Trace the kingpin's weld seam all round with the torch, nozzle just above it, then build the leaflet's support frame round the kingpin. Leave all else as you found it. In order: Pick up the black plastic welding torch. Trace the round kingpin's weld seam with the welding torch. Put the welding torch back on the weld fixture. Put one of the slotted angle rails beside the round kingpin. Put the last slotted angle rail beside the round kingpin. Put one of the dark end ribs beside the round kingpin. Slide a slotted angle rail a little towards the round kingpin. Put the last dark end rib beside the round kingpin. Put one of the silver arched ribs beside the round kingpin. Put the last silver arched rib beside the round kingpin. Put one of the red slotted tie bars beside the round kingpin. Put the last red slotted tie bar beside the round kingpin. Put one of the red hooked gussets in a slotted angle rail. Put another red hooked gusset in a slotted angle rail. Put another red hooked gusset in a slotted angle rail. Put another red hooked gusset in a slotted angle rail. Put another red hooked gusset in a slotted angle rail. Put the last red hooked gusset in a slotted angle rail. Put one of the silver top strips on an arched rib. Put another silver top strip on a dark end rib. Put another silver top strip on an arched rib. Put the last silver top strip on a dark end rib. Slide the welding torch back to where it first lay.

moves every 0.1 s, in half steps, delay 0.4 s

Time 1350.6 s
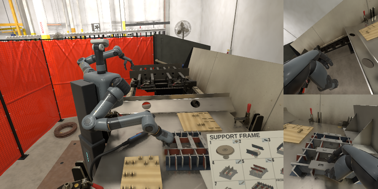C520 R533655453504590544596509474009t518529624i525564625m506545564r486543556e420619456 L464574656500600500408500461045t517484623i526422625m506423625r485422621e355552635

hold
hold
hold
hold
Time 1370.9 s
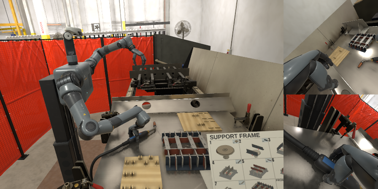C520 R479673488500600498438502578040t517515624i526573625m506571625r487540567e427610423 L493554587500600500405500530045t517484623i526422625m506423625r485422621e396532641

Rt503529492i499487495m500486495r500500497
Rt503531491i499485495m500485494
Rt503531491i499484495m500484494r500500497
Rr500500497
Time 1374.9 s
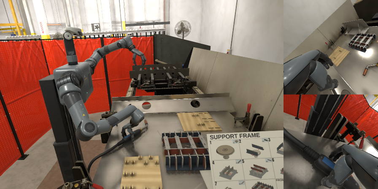C520 R468673492501600498426502567066t517505624i527588625m506588625r487541565e425610422 L493554587500600500405500530045t517484623i526422625m506423625r485422621e396532641

R499464498
R499446498
R500436497
R505426493
R505418488
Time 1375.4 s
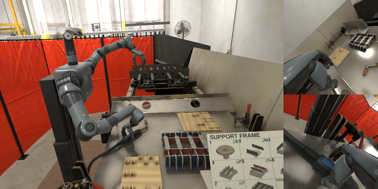C520 R468671492501600498426502567066t517505624i527588625m506588625r487540567e425610422 L493554587500600500405500530045t517484623i526422625m506423625r485422621e396532641

R509410482
R509410479
R510418481
R509428482e520458478
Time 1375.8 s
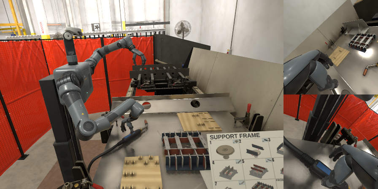C520 R468658492501600498426502567066t517505624i527588625m506588625r487540567e427607419 L493554587500600500405500530045t517484623i526422625m506423625r485422621e396532641

R507444486e519460479
R505462490e512476490
R502482496
hold
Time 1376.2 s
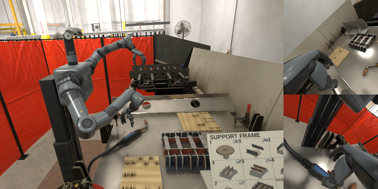C520 R470639488502600498425502567066t517505624i527588625m506588625r487540567e429601415 L493554587500600500405500530045t517484623i526422625m506423625r485422621e396532641

R500500500
hold
hold
hold
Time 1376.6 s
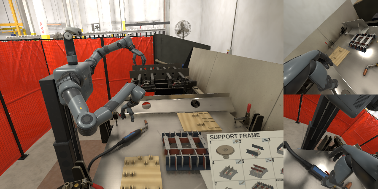C520 R471630486501600498425502566066t517505624i527588625m506588625r487540567e432595412 L493554587500600500405500530045t517484623i526422625m506423625r485422621e396532641

hold
hold
hold
hold
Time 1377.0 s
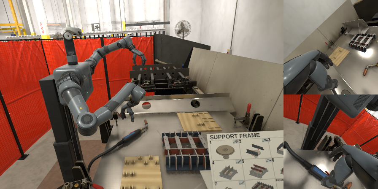C520 R471630486501600498425502567066t517505624i527588625m506588625r487540567e432595412 L493554587500600500405500530045t517484623i526422625m506423625r485422621e396532641

hold
hold
hold
hold
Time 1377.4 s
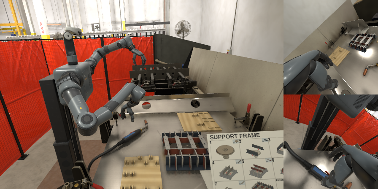C520 R471630486501600498425502566066t517505624i527588625m506588625r487540567e432595412 L493554587500600500405500530045t517484623i526422625m506423625r485422621e396532641

done
